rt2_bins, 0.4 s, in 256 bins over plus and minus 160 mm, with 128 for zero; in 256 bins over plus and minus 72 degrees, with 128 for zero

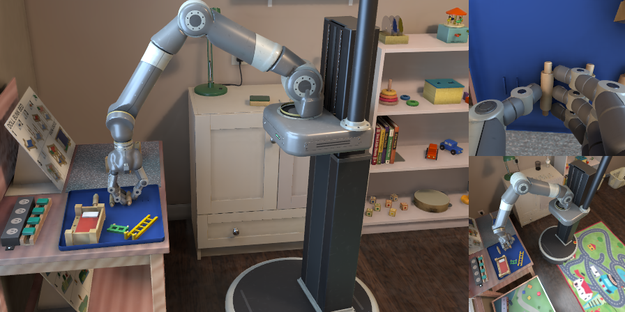R 624 -105 26, -1 0 -100, 100 -9 -1, 13, tips 0 -19 176, 30 17 178, 0 17 178, -30 17 177. Base. Camera 736 1561 933, -25 -87 -42, -96 28 1

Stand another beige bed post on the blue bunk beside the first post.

0 128 128 147 128 128 128 255 128 129 128 128 128 128 128 128 128 128 128 128 128 128 128
